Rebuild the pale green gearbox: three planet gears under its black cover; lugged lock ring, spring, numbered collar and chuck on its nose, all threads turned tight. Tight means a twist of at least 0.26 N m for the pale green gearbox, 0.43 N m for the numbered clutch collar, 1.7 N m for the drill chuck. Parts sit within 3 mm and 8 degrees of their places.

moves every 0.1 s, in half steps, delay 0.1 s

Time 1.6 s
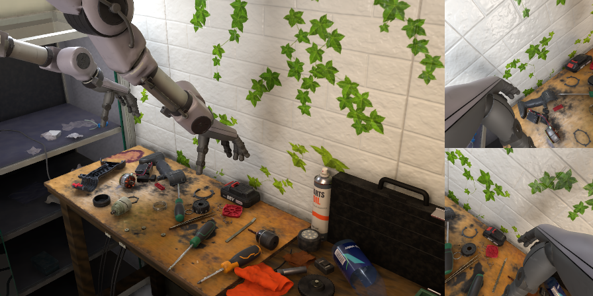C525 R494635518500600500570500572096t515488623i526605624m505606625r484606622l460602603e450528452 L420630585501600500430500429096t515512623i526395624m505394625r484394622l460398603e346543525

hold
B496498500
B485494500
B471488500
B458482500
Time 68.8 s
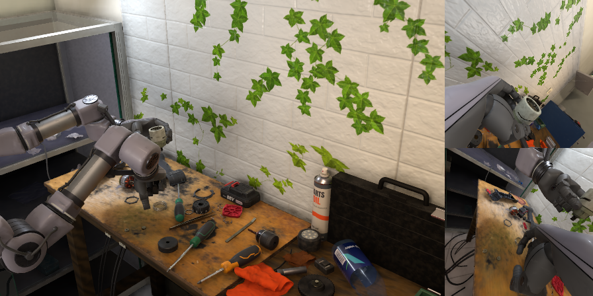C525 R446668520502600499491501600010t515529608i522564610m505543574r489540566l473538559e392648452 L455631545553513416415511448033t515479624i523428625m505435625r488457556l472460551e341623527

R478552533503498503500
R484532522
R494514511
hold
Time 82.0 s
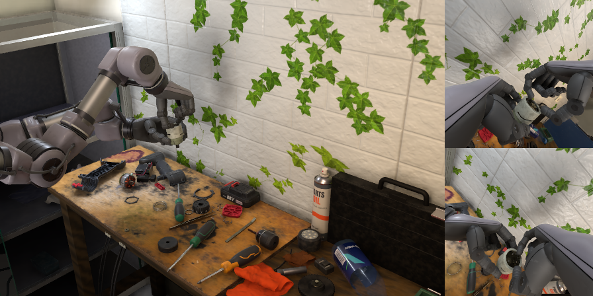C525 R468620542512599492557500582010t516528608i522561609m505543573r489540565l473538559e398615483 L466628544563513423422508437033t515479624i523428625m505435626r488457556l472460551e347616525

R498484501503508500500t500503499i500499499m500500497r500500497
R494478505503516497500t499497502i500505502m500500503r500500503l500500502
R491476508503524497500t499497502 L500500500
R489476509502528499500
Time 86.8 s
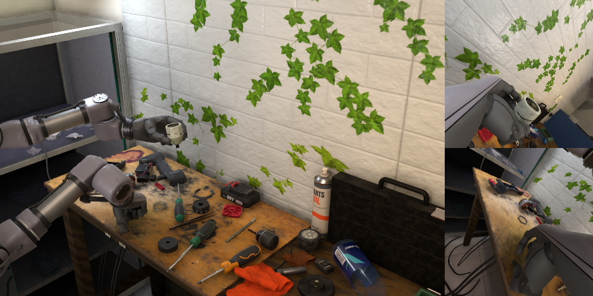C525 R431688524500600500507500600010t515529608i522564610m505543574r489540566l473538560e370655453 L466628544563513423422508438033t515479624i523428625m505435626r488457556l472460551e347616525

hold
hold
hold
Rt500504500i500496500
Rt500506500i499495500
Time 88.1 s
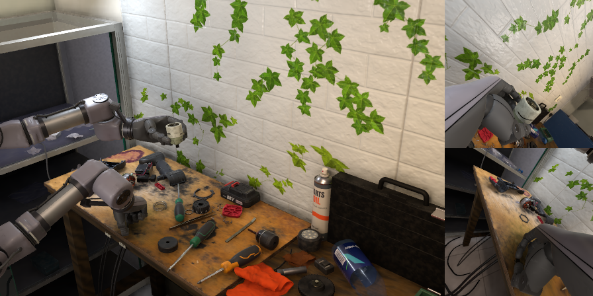C525 R431690524500600501507499600001t515533608i522556609m505543574r489540566l473538559e369656452 L466628544563513423422508438033t516479624i523428625m505435626r488457556l472460551e347616525

Rt501508497i499494497m500500497r500500497l500500498
Rm500500497r500500497l500500498
Rm500500497l500500498
Rm500500497r500500497l500500498
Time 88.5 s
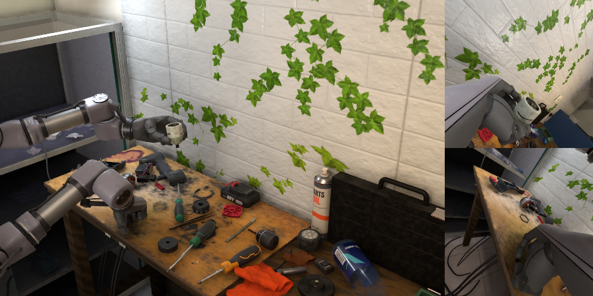C525 R431690524500600501507499600001t515534608i522556610m505543570r489540562l473538556e369656452 L466628544563513423422508438033t516479624i523428625m505435626r488457556l472460551e347616525

hold
R500492500t502507497m500500497r500501497l500501498 L500498500501500502500
R500476500
R501456502m500500497r500501498l500501498
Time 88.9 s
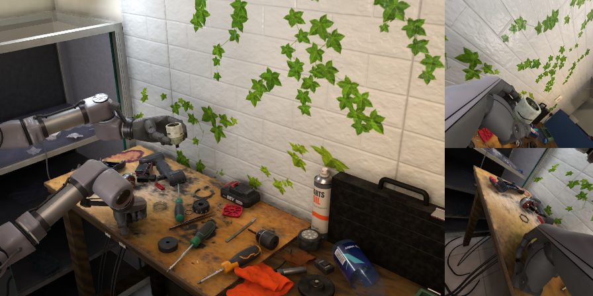C525 R431689524500600501507499600001t515534608i522556610m505543566r488541559l473538554e369656452 L466628544563513423422507438033t516479624i523428625m505435626r488457556l472460551e347616525

R504436502500502500500 L501500502
R510420502499504498500
R520408504499508498500m500501499r500501499l500501499
R528404502499512498500
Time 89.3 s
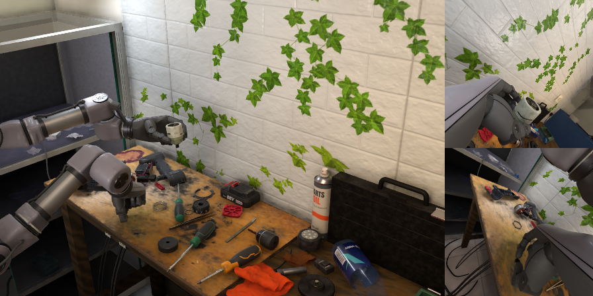C525 R432676524501600501509499600001t515534608i522556610m505543564r488542557l473539552e371654455 L466628544563514423422507438033t516479624i523428625m505435626r488457556l472460551e347616525

R534402502497512497500
R535404504497514497500 Lt504458482i499521494
R535406504497514497500
R535402504499514496500
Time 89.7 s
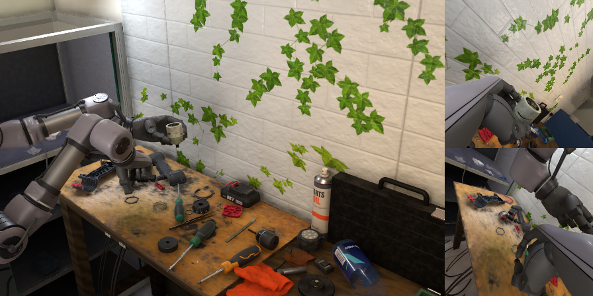C525 R438655524502600499518500598001t515534608i522556610m505544563r488543556l472540551e379648463 L466628544563514423422507438033t516479624i523428625m505435626r488457556l472460551e347616525

R535406504499514496500
R537404502499516496500
R535404504497514497500
R539406508497514497500
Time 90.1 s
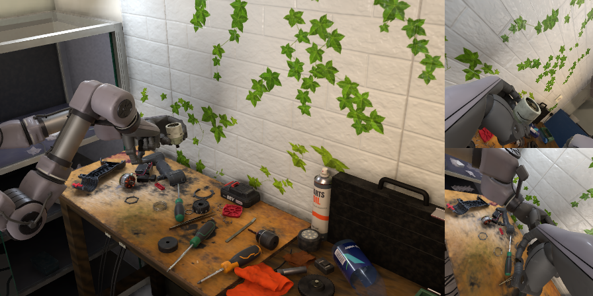C525 R446634525505600498529500596001t515534608i522556610m505544563r488543556l472540551e388638471 L466628544563514423422507438033t514479624i523428625m505435626r488457556l472460551e347616525

R546408516499516496500
R553422528499518496500
R562440544499518496500
R565462552498518494500
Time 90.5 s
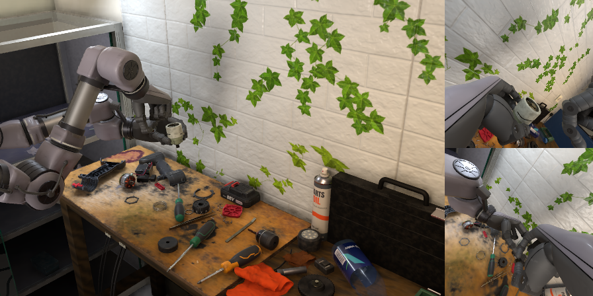C525 R456615529507600496540501592001t515534608i522556610m505544563r488543556l472540551e398623478 L466628544563514423422507437033t514479624i523428625m505435626r488457556l472460551e347616525

R559484555499514493500
R545500546500510494500
R533504535500508497500
R518504521
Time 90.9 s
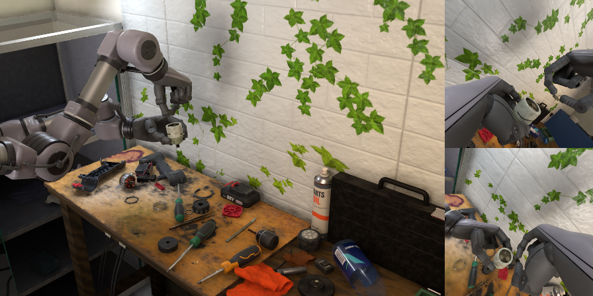C525 R468610539510599493550501587001t515534608i522556610m505544563r488543556l472540551e403610483 L466628544563514423422507437033t514479624i523428625m505435626r488457556l472460551e347616525

R508504509
hold
R500502500502500499500
hold
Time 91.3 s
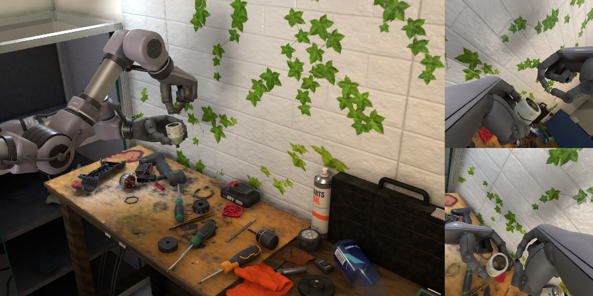C525 R471611542510599493551501586001t515534608i522556610m505544563r488543556l472540551e403608484 L466628544563514423422507438033t514479624i523428625m505435626r488457556l472460551e347616525

hold
R498500501502510499500 Lt507458482i499521494m500520491
R496500501503524497500
R494500502503538497500
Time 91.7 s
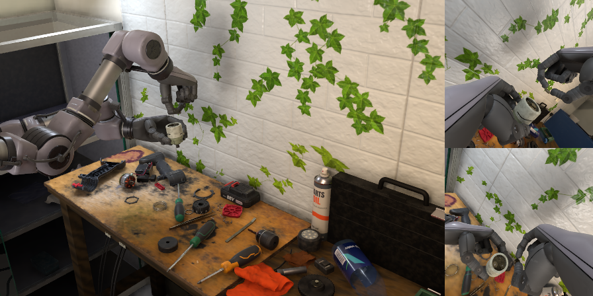C525 R471611542510599494554499584001t515534608i522556610m505544563r488543556l472540551e403609484 L466628544563514423422507438033t515479624i523428625m505435626r488457556l472460551e347616525

R491500502505552496500
R490500504506562495500
R490500504506570495500
R490500504506572495500
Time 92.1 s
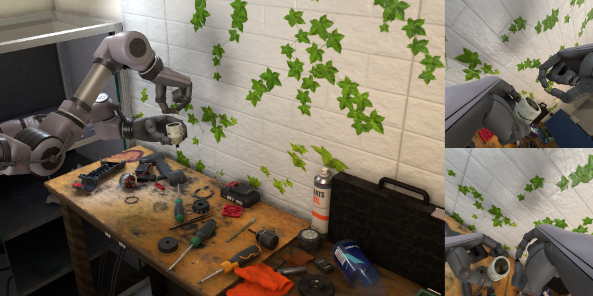C525 R469611542511599494581495559001t515534608i522556610m505544563r488543556l472540551e396610487 L466628544563514423422507438033t516479624i523428625m505435626r488457556l472460551e347616525

R489500502508574493500
R489500502508572493500
R490500504508570493500
R491500502506564495500
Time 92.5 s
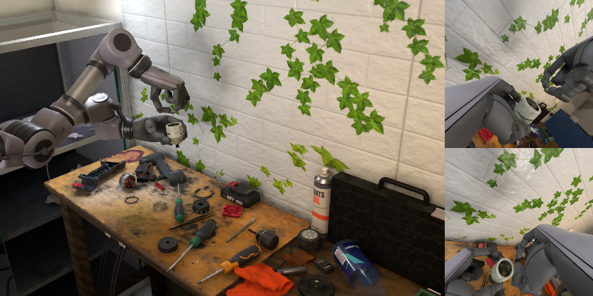C525 R466611543511599494599489509001t515534608i522556610m505544563r488543556l472540551e390607492 L466628544563514423422507438033t516479624i523428625m505435626r488457556l472460551e347616525

R491498502505556496500
R494498502505540496500
R496500501503526497500
hold
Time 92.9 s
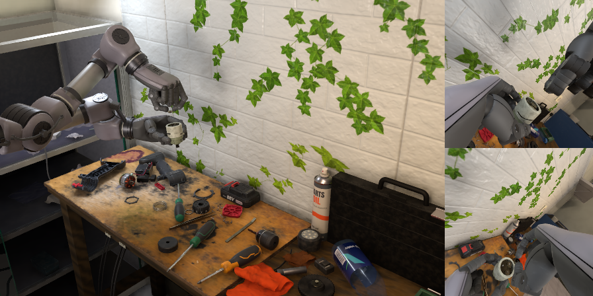C525 R465611543512599493594486468001t515534608i522556610m505544563r488543556l472540551e390598495 L466628544563514423422507438033t516479624i523428625m505435626r488457556l472460551e347616525

R500500500501504502500
hold
hold
R503504500504502499500
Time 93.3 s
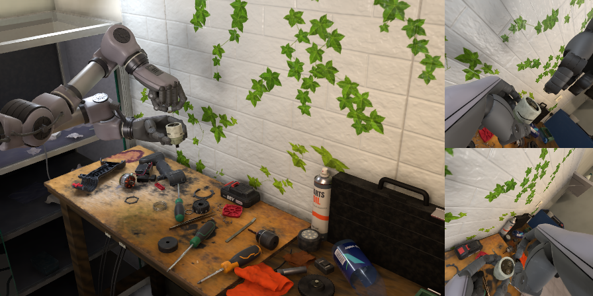C525 R464611543511599493592487463001t515534608i522556610m505544563r488543556l472540551e390596495 L466628544563514423422507438033t516479624i523428625m505435626r488457556l472460551e347616525

R503508500510504499500
R503514500516506500500
R504518502521510497500
R504522502526512496500
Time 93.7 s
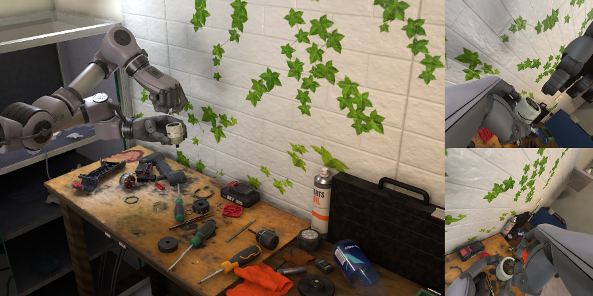C525 R465612544512599500591489459001t515534608i522556610m505544563r488543556l472540551e390599495 L466628544563514423422507438033t516479624i523428625m505435626r488457556l472460551e347616525

R504524502527512498500
R503520500523510499500
R503516500517508498500
R501514502511504498500
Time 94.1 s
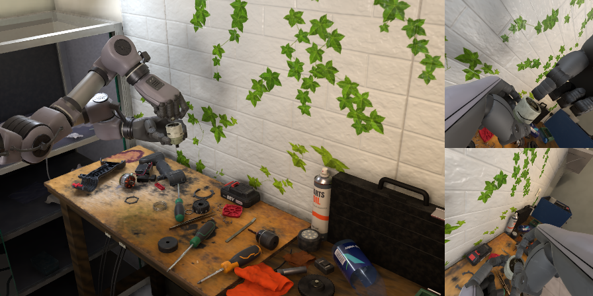C525 R466617544514598517587496450001t515534608i522556610m505544563r488543556l472540551e389606493 L466628544563514423422507438033t516479624i523428625m505435626r488457556l472460551e347616525

R501514502506502500500
R501510502 Lt504458482i499521494
R501506502
hold
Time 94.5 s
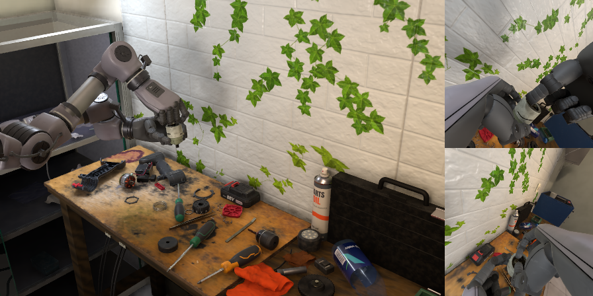C525 R466620545515596522585499448001t515534608i522556610m505544563r488543556l472540551e389609492 L466628544563514423422507438033t516479624i523428625m505435626r488457556l472460551e347616525

R501502502
R500502503
hold
R500500503
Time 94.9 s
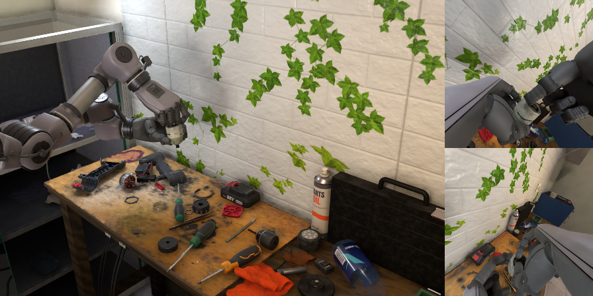C525 R466621545515596522586499448001t515534608i522556610m505544563r488543556l472540551e389609492 L466628544563514423422507438033t514479624i523428625m505435626r488457556l472460551e347616525

R503500503499498498500
R503500503489488499500
R501500504479478500500
R502500506475474498500
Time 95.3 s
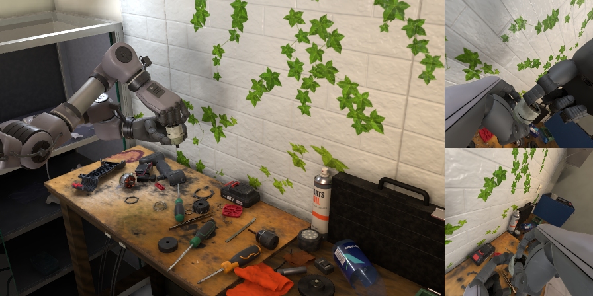C525 R466621546514597519587497451001t515534608i522556610m505544563r488543556l472540551e389608492 L466628544563514423422507438033t514478624i523428625m505435626r488457556l472460551e347616525

R502500506473474500500
R501502504473472502500
R503500503474472504500
R504500502479474503500
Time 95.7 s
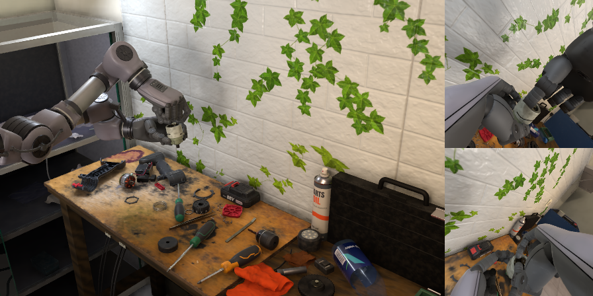C525 R466621546512599502595489471001t515534608i522556610m505544563r488543556l472540551e389606493 L466628544563514423422507438033t514478624i523427625m505434626r488457556l472460551e347616525

R501502502484474503500
R501502502490484504500 Lt507458482i499521494
hold
L500498500502500499500
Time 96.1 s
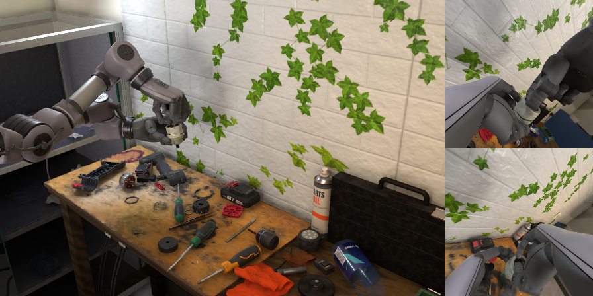C525 R467621546510599491599489489001t516534608i522556610m505544563r488543556l472540551e390605493 L466629544563514423422507438033t515478624i523427625m505434626r488457556l472460551e347616525

hold
R500502500500498500500 L500498500
R500502500500488500500
R500502500498476501500
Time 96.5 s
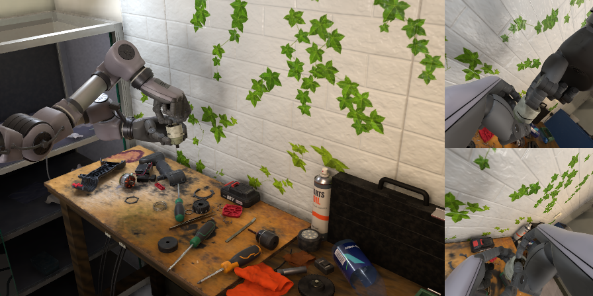C525 R467621546510599491599489490001t516534608i522556610m505544563r488543556l472540551e390604493 L466629544563514423422508438033t516478624i523427625m505435626r488457556l472460551e347616525

R500502500497470503500
R502500499497468503500
R503502500497468503500
R501502502497470503500
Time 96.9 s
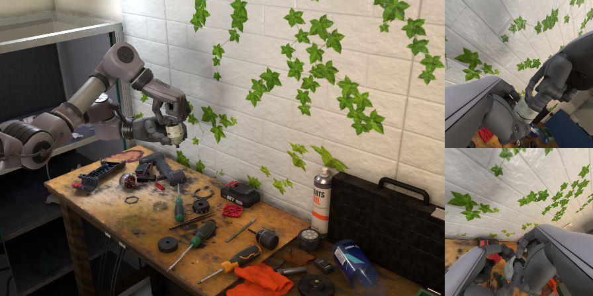C525 R467621546511599492599490511001t516534608i522556610m505544563r488543556l472540551e389609492 L466628544563514423422508438033t516478624i523427625m505435626r488457556l472460551e347616525

R500500500497470503500
R500500500497474503500
R500502500497484503500
hold
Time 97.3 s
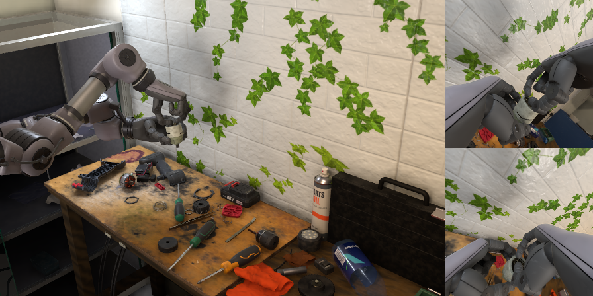C525 R467621546511599492594492532001t516534608i522556610m505544563r488543556l472540551e390612490 L466628544563514423422508438033t516478624i523427625m505435626r488457556l472460551e347616525

R500500500
Lt504458482i499521494
hold
R500502500502510499500
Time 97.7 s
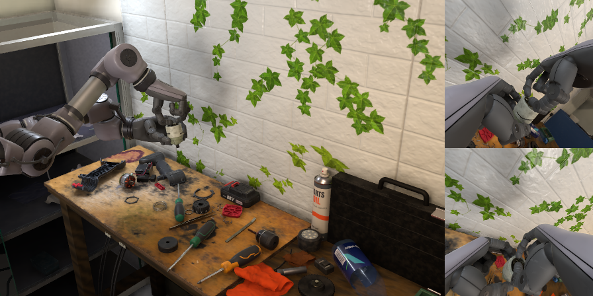C525 R467621546510599491594493534001t516534608i522556610m505544563r488543556l472540551e390612490 L466628544563514424422508437033t516478624i523427625m505435626r488457556l472460551e347616525

R500502500503520497500
R500500500503528497500
R500500500503534497500
R500500500503536497500
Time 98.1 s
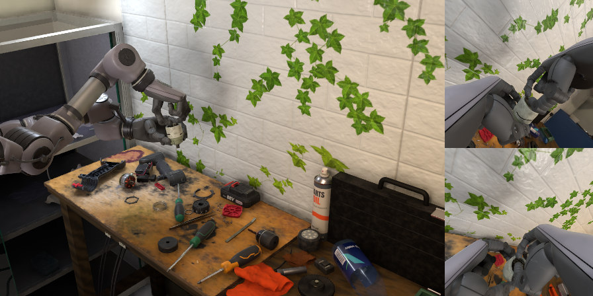C525 R467621546510599491597492522001t515534608i522556609m505544563r488543556l472540551e389611491 L466629544563514423422508438033t515478624i523427625m505434626r488457556l472460551e347616525

R500500500503536497500
R500500500505536496500
R500500500505538496500
R500502500503538497500
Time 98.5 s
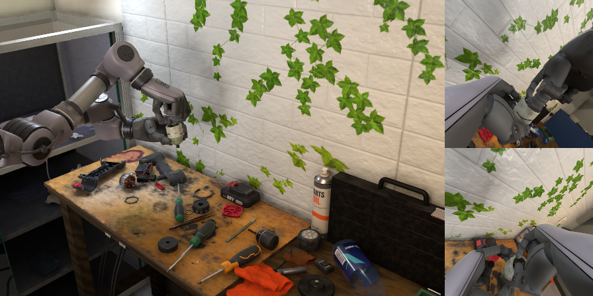C525 R467621546510599492599489495001t514534609i522555609m505544563r488543556l472540551e389606493 L466628544563514423422508438033t515478624i523427625m505434626r488457556l472460551e347616525

R500502500503536497500
R500500500503536497500
R500500500503536497500
R500500500503532497500
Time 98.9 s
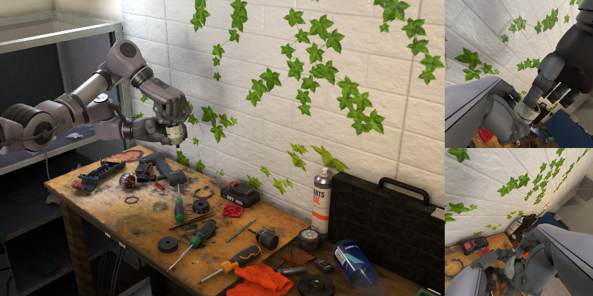C525 R466621546510599491594487467001t514534609i522555609m505544563r488543556l472540551e391597495 L466628544563514423422508438033t514478624i523427625m505434626r488457556l472460551e347616525

R499500498503528497500
R500502497502516499500 Lt507459482i499521494m500521490
hold
R500502500
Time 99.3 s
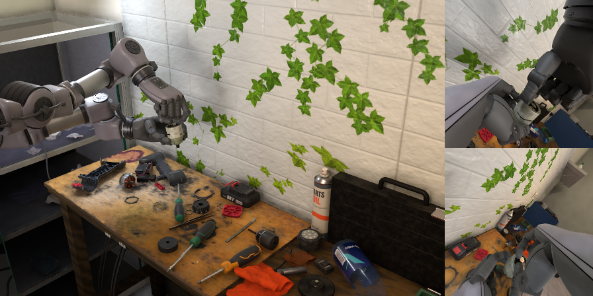C525 R466621545511599491585486449001t515534609i522555609m505544563r488543556l472540551e393586496 L466628544563514423422508438033t514478624i523427625m505434626r488457556l472460551e347616525

R500500500500500500500
Rt502506498i500495498
Rt501502499i500498499
Rt500499500i500501500
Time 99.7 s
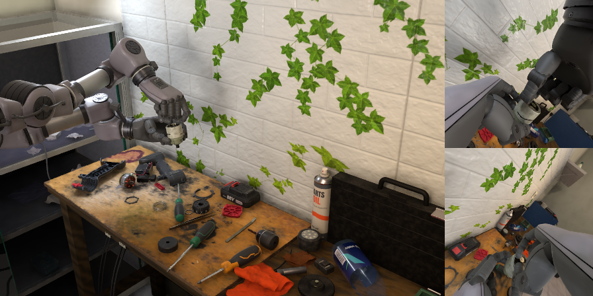C525 R466621545510599491585487449001t515534609i522555610m505544563r488543556l472540551e393585496 L466628544563514423422508438033t515478624i523427625m505435626r488457556l472460551e347616525

hold
Rt500498500i500502500
hold
Rt499496500i500504500
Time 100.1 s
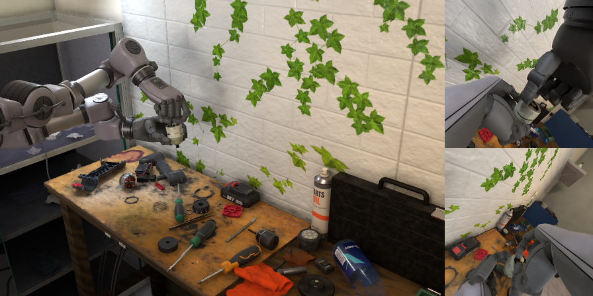C525 R466621545510599491585487449002t515533608i522556609m505544563r488543556l472540551e393586496 L466628544563514423422508438033t515478624i523427625m505435626r488457556l472460551e347616525

Rt499494500i500505500
Ri500505501
Rt500496501i500504501
Ri500503501
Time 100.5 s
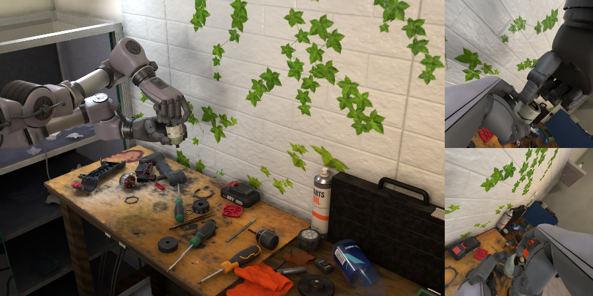C525 R466621545510599491585487449009t514528608i522560609m505544563r488543556l472540551e393586496 L466628544563514423422508438033t516478624i523427625m505435626r488457556l472460551e347616525

Rt501502501m500499511r500497510l501498508
Rt501503499i500498499
Rt502505498i500495498m500500506r500499505l500499504
Rt501506498i499494498m500500497r500501497l500500498
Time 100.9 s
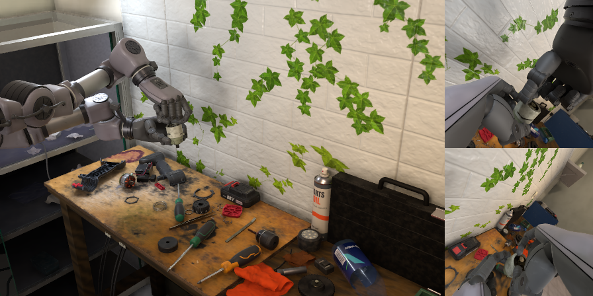C525 R466621545510599491585487449009t515529608i522562609m505543572r489540564l473538557e393586496 L466628544563514423422508438033t516478624i523427625m505435626r488457556l472460551e347616525

Rt501505499m500500497r500500497
Ri500499500m500500497r500500497l500500498
R500494500t500501500i500501500m500500499r500500499
R500484500500496500500t499498501i500504501m500500502r500500502l500500501
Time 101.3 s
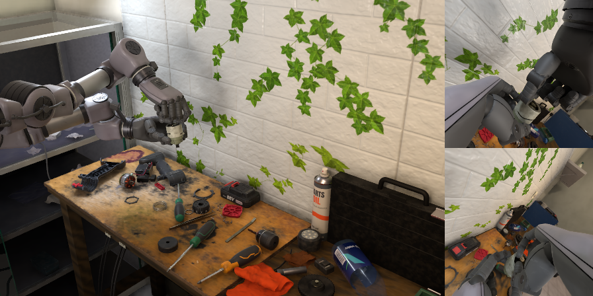C525 R466621545510599491585487449000t516535607i522556607m505543569r489540561l473538555e393586496 L466628544563514423422508438033t516478624i523427625m505435626r488457556l472460551e347616525

R499474498500492500500t499495502i500506502m500500505r500500505l500500504
R496468495498486501500t499494501i500506502m500500505r500500505
R493468492497482503500t500496501
R495474494498486501500l500500501
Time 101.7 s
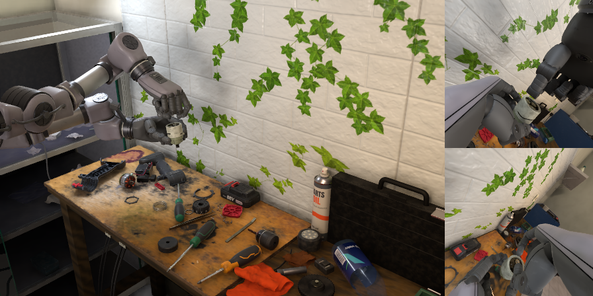C525 R466616545510599491588487454007t515531608i522562609m505543573r489540565l473538558e392590496 L466628544563514423422508438033t516478624i523427625m505435626r488457556l472460551e347616525

R497484497500492500500
R499492498500496500500
hold
hold
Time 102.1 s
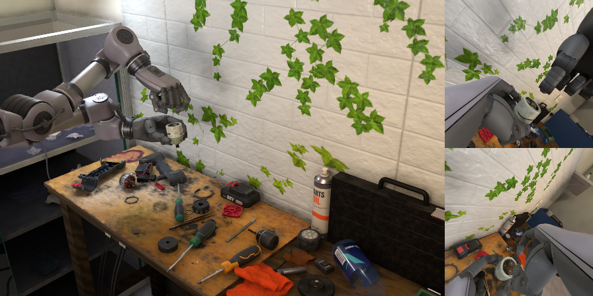C525 R465612544510599492591487461010t515529609i522564609m505543574r489540566l473538559e391594496 L466628544563514423422508438033t516478624i523427625m505435626r488457556l472460551e347616525

hold
Rt500499501i500502502m500500501 Lt504459483i499521494
Rt500493508i501510511m500501512
Rt499480515i502525516m500515535
Rt500467513i503534511m500537545
